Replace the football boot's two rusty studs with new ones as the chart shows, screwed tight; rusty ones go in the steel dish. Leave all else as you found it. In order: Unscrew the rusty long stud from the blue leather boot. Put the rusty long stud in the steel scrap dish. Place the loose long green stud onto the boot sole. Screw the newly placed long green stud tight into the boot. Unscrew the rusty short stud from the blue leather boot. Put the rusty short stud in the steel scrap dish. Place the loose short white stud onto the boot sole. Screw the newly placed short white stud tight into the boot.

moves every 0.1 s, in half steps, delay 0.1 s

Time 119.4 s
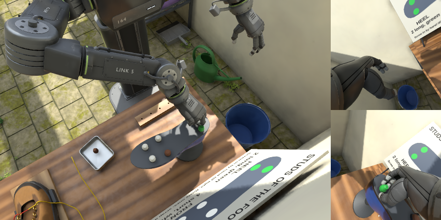C564 R515666326498600501582502444018t511524603i520555605m504553604r492534550l482534545e426591333 L555644376500600499424500565053t513493604i520428606m505428605r492466555l482467550e576585457

R502496498502378496500e472646462
R496498496502370498500t501501500i500498500m500499500r500500504l501499504
R494500497504362498500t501503500i500499500m500499500
R496500502506364497500t502511498i499495499m500495499r500500502l500500502
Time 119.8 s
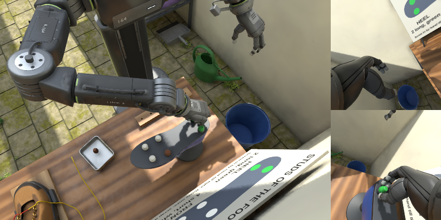C564 R516666326498600499598502522019t512523604i520554605m505555605r492534552l482533546e421610328 L556643377500600499424500565053t513493604i520428606m505428605r492466555l482467550e576584457

R499498506506400495500t503520493i498489496m499491496r500500498l500501499
R499498506504444498500t503526489i498485495m499488495l500500498
Rt503524489i498486495m499491496l501500498
Rt503525489i498485495m500491497r500500498l500500498
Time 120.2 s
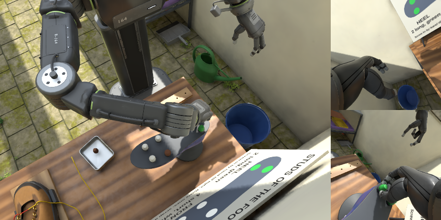C564 R516666325500600500567500575011t513528603i519553605m505550603r492534553l482534548e431620328 L556644376500600499424500565053t513493604i520428606m505428605r492466555l482467550e576584457

Rm500491496r500500498
Ri498484494r500500498l500500498
R496498504500512500500i498485495r500500498l500501498
R496498504500532500500t504523490i498486495m500492497r500500498e474490496 Le498500496
